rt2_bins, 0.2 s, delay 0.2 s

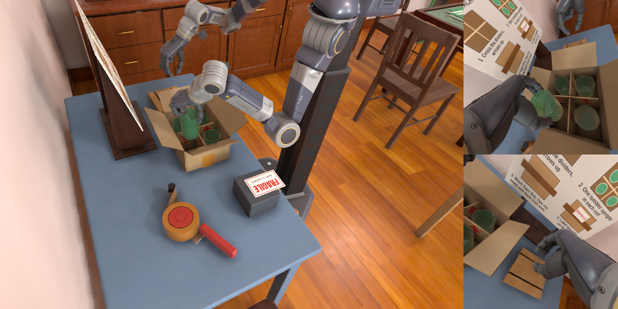R 460 -166 193, 0 0 -100, 97 26 0, 18, tips 15 31 124, 24 64 126, 6 63 125, -10 40 66, -21 39 60. L 459 140 209, -9 -9 -99, -70 71 0, 57, tips 16 -10 124, 24 -82 126, 6 -81 125, -10 -43 56, -22 -41 51. Base. Camera 582 894 825, -25 -65 -72, -96 29 7

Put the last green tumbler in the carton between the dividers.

0 128 128 128 128 128 128 208 128 128 128 128 128 128 128 128 128 128 128 128 128 128 128 128 127 111 130 124 131 143 128 128 128 128 128 128 128 128 128 128 128 128 128 128 128 128 128 128
